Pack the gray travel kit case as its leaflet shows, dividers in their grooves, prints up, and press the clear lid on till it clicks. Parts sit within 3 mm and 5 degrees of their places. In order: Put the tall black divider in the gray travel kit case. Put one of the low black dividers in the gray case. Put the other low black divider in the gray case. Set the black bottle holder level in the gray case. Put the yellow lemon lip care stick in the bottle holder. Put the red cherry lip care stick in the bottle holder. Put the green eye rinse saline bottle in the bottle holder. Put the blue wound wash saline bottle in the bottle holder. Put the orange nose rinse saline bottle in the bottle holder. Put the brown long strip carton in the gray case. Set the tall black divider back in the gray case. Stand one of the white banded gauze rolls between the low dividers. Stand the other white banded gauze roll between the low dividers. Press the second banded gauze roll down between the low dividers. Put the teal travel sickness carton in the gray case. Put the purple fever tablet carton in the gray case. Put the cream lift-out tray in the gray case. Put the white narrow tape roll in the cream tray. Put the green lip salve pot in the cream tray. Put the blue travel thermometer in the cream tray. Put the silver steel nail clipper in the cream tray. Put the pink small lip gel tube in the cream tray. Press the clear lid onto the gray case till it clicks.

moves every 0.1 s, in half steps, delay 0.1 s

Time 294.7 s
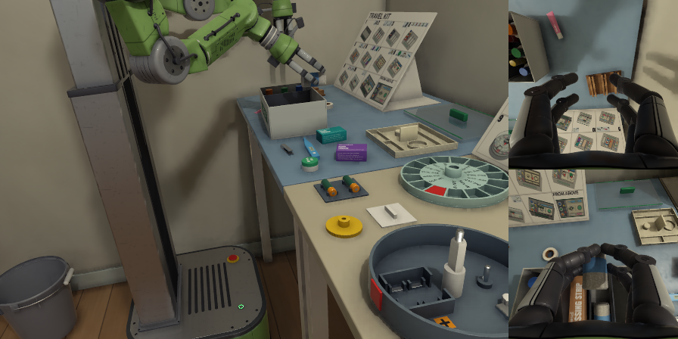C524 R540552508574567504506500400000t518503642i518518643m482527646r482478646e448524445 L526539586500600499495501600045t519530647i518470646m482469646r482531647e458498558

B493496500
B492496500
B491496500
B492496500
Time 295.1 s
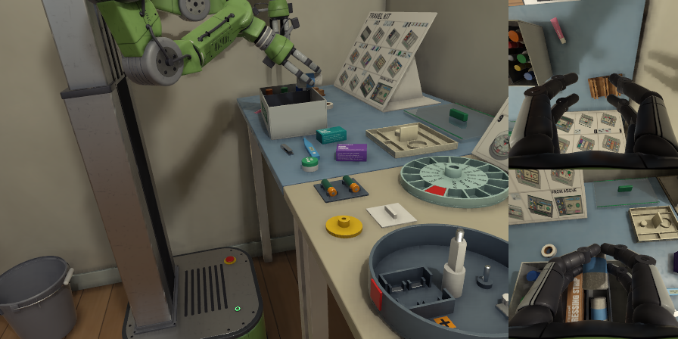C524 R537552506574567504506500400000t518503642i518518643m482527646r482478646e445524443 L522539583500600499495501600045t519530647i518470646m482469646r482531647e455498556

B492496500
B493496500
B495497500
B497498500
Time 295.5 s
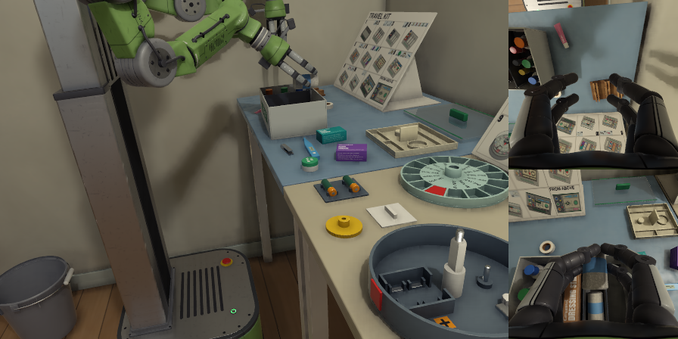C524 R534552504574567504506500400000t518503642i518518643m482527646r482478646e442524441 L519539581500600499495501600045t519530647i518470646m482469646r482531647e452498554

hold
hold
hold
hold
